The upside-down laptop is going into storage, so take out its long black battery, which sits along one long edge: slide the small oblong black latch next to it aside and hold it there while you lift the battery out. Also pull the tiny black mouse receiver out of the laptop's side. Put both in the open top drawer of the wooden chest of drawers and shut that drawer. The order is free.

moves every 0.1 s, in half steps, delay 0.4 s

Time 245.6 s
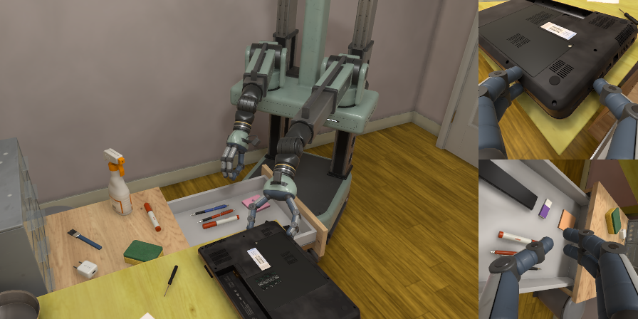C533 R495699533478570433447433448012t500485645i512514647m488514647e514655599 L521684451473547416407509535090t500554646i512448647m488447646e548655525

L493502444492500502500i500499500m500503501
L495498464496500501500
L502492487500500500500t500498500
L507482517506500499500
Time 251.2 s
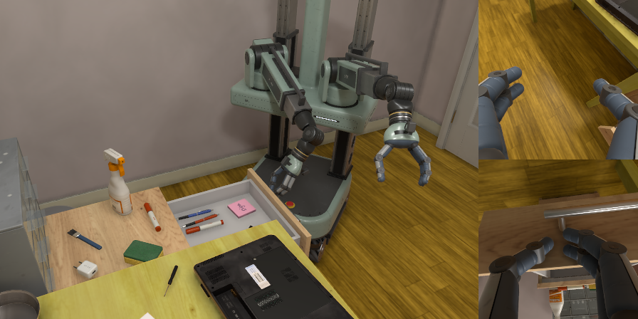C533 R535734558445579474538496407012t500485645i512514647m488513646e561679597 L608660472491564424401499511089t500554646i512447647m488447647e612626543

R379502445485512505500
R379500445485512505500
R378500443485512505500m500501501
R380500442484512503500
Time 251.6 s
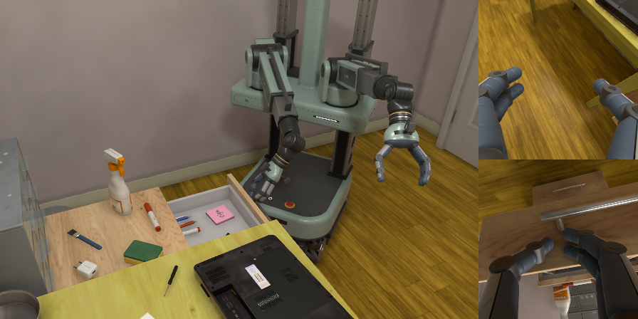C533 R513735547441575471531488406012t500485645i512514647m488514646e547681590 L608660472491564424401499511089t500554646i512447647m488447647e612626543

R380502442484512503500
R381502444484512503500
R381502444485512505500
R383502446487512505500
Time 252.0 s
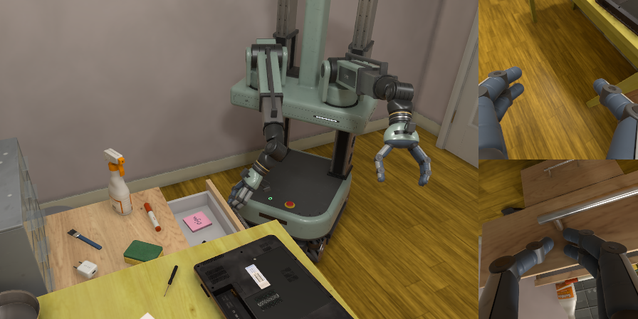C533 R493735538437571470524481405012t500485645i512514647m488514646e533684582 L608660472491564424401499511089t500554646i512447647m488447647e612626543

R390500451487512505500
R405500456488510502500
R422500465
R442500473494504501500
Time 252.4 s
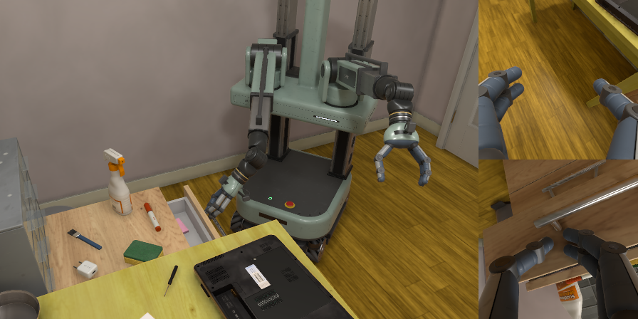C533 R474736529433567468518473405012t500485645i512514647m488514647e519687573 L608660472491564424401499511089t500554646i512447647m488447647e612626543

R455498480m500499500
R466498484
R473498487
R478498490
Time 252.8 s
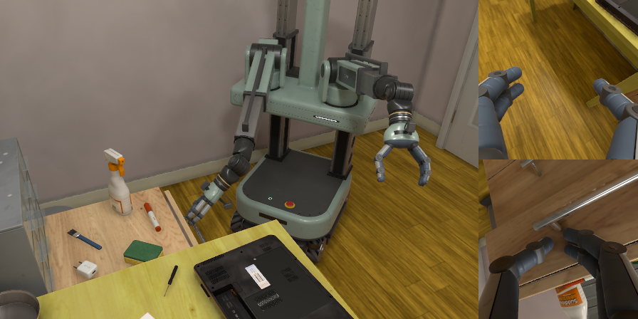C533 R459736522431565468513468406012t500485645i512514647m488515647e507689565 L608660472491564424401499511089t500554646i512447647m488447647e612626543

R482498491
hold
Rm500501500
R492500502m500503500
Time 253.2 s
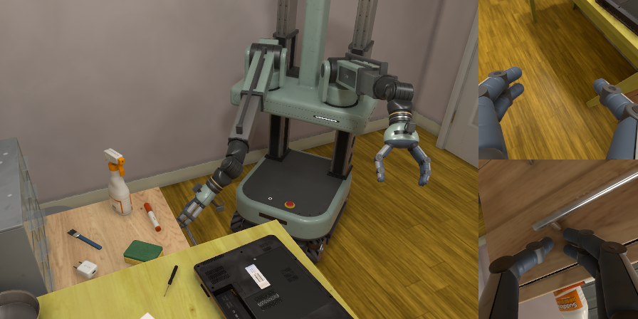C533 R453736519430564468513467406012t500485645i512514647m488514647e501690562 L608660472491564424401499511089t500554646i512447647m488447647e612626543

hold
Rm500504501
R494498501m500504502
R499496504t500488500i500512500m500518502
R507494507t500486500i500514500m500523502
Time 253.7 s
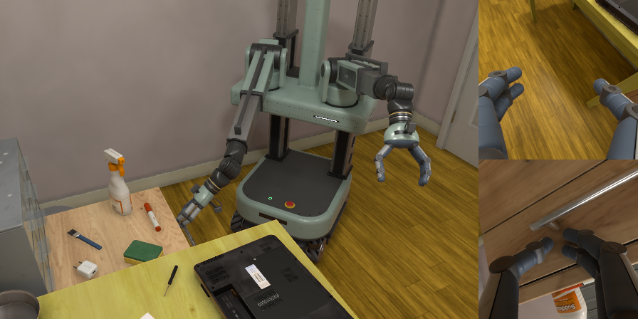C533 R452736518430564468513467406011t500485645i512514647m488512645e500690561 L608660472491564424401499511089t500554646i512447647m488447647e612626543

R521486512m500525502
R531480514m500523501
R540470518m500516500
R547458521t500499500m500498500
R547446521m500491500
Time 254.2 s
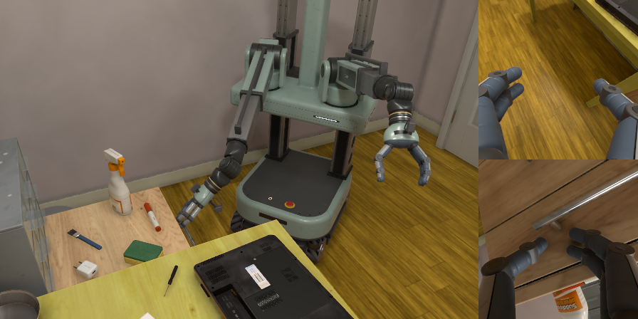C533 R452736519430564468513467406031t500475646i512524647m488522646e500689562 L608660472491564424401499511089t500554646i512447647m488447647e612626543

R547436521m500489500
R543436520
R536440517
R527454513
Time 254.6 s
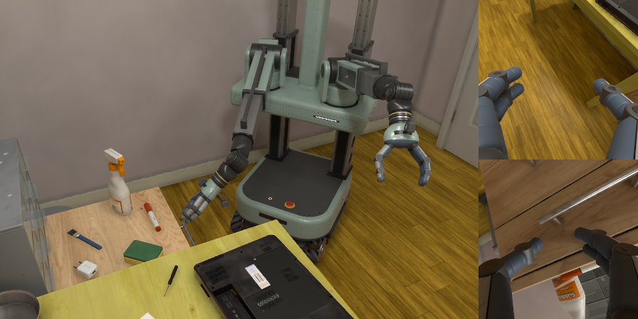C533 R459731522430564468513467406045t500471646i512528647m488537647e505686565 L608660472491564424401499511089t500554646i512447647m488447647e612626543

R516472507m500499500
hold
hold
hold
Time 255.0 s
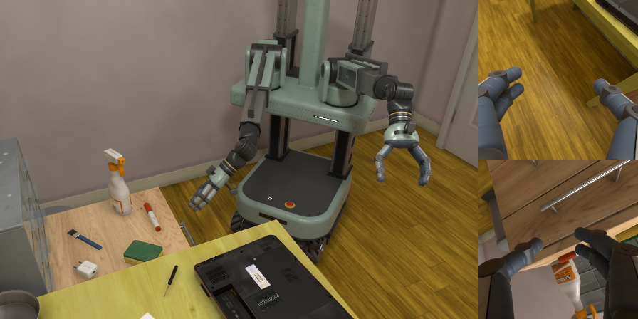C533 R465721525430564468513467406040t500471646i512528647m488529647e511677568 L608660472491564424401499511089t500554646i512447647m488447647e612626543

hold
hold
hold
hold
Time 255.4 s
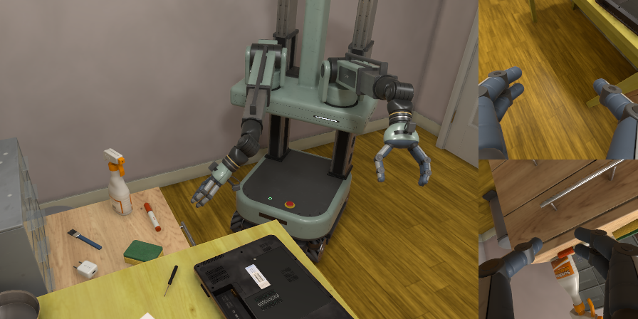C533 R467718525430564468513467406040t500471646i512528647m488528647e513675569 L608660472491564424401499511089t500554646i512447647m488447647e612626543

hold
hold
hold
hold
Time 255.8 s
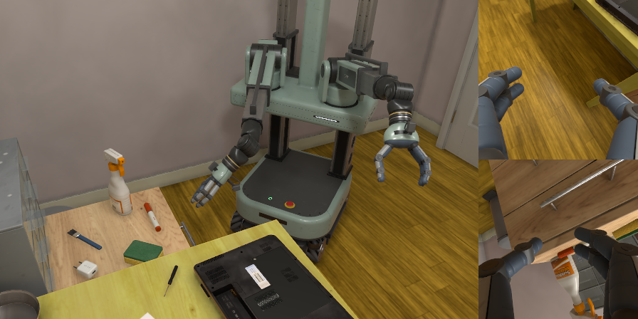C533 R467718525430564468513467406040t500471646i512528647m488528647e513675569 L608660472491564424401499511089t500554646i512447647m488447647e612626543

hold
hold
hold
hold
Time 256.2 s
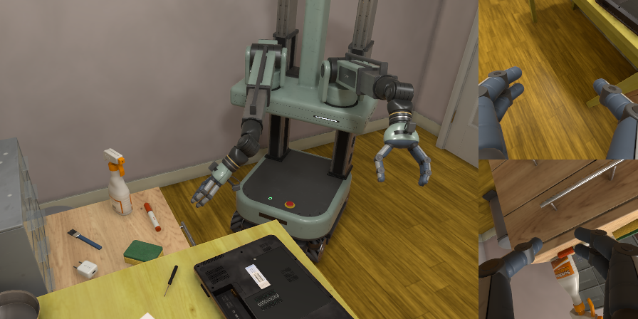C533 R467718525430564468513467406040t500471646i512528647m488528647e513675569 L608660472491564424401499511089t500554646i512447647m488447647e612626543

done
